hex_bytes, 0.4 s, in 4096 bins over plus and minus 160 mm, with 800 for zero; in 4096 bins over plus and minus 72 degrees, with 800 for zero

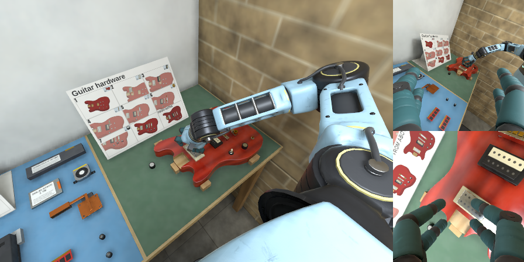R -25 546 417, -22 89 41, 90 34 -26, 37, tips 18 -27 131, 19 26 131, -19 26 131, -19 -26 131. L -470 300 -61, 51 14 85, 82 -37 -44, 112, tips 19 66 131, 19 -66 131, -19 -66 131, -19 66 131. Base. Head -38 49. Camera 660, 0 75 66, 100 0 0

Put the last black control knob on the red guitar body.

60D49591968C8B5747ABD8008008008008008008008008008008008007FE7F97FA800800800000800800800800800800800800800800800800800800800800800
